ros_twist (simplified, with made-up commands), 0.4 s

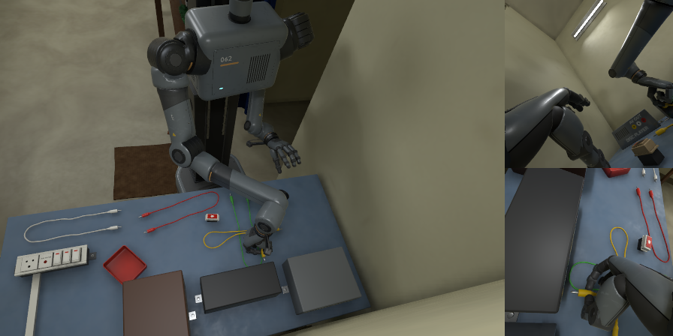R 594 -80 43, 40 42 -81, -49 -65 -58, 0, tips 17 34 107, 25 55 109, 6 45 63, -14 43 56. L 336 133 98, 94 0 -35, -35 0 -94, 96, tips 17 13 122, 29 -106 123, 6 -107 125, -18 -107 121. Base. Camera 791 -381 1049, -44 34 -83, 41 90 15

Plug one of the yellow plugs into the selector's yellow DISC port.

right_twist: {linear: {x: 0.018, y: -0.004, z: -0.001}, angular: {x: 0.00, y: 0.00, z: 0.00}}
right_gripper: {position: 0.001}
right_thumb: {thumb_x: 0.000, thumb_y: 0.000, thumb_z: 0.000}
right_index: {index_x: 0.000, index_y: 0.000, index_z: 0.000}
right_middle: {middle_x: 0.000, middle_y: 0.000, middle_z: 0.000}
right_ring: {ring_x: 0.000, ring_y: 0.000, ring_z: 0.000}
left_twist: {linear: {x: 0.000, y: 0.000, z: 0.000}, angular: {x: 0.00, y: 0.00, z: 0.00}}
left_gripper: {position: 0.096}
left_thumb: {thumb_x: 0.000, thumb_y: 0.000, thumb_z: 0.000}
left_index: {index_x: 0.000, index_y: 0.000, index_z: 0.000}
left_middle: {middle_x: 0.000, middle_y: 0.000, middle_z: 0.000}
left_ring: {ring_x: 0.000, ring_y: 0.000, ring_z: 0.000}
cmd_vel: {linear: {x: 0.000, y: 0.000}, angular: {z: 0.000}}
